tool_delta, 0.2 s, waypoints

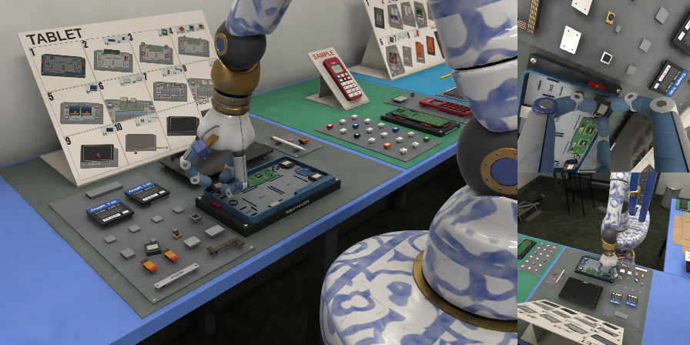R -72 383 713, -18 98 10, -60 -19 78, 23, tips 0 -19 132, 17 9 132, -17 9 132. Base. Camera 419, 0 45 89, 100 1 0

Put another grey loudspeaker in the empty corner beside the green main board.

R499501501500500500485t500501499i496499498m505498497 B500500500
